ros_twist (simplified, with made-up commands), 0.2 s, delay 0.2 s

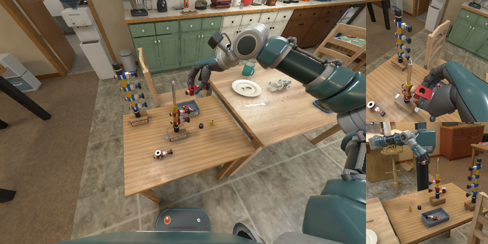R 531 -44 360, -21 34 -92, 87 50 -1, 18, tips 15 30 124, 23 63 125, 6 63 126, -10 42 56, -22 42 51. Base. Head 0 51. Camera 129 -3 652, 62 1 -78, 1 -100 0

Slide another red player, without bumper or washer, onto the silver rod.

twist: {linear: {x: 0.044, y: 0.141, z: 0.100}, angular: {x: 0.01, y: -0.04, z: -0.41}}
gripper: {position: 0.003}
thumb: {thumb_x: 0.000, thumb_y: 0.000, thumb_z: 0.000}
index: {index_x: 0.000, index_y: 0.000, index_z: 0.000}
middle: {middle_x: 0.000, middle_y: 0.000, middle_z: 0.000}
ring: {ring_x: 0.000, ring_y: 0.000, ring_z: 0.000}
little: {little_x: 0.000, little_y: 0.000, little_z: 0.000}
cmd_vel: {linear: {x: 0.000, y: 0.000}, angular: {z: 0.00}}
head: {pan: 0.00, tilt: 0.00}
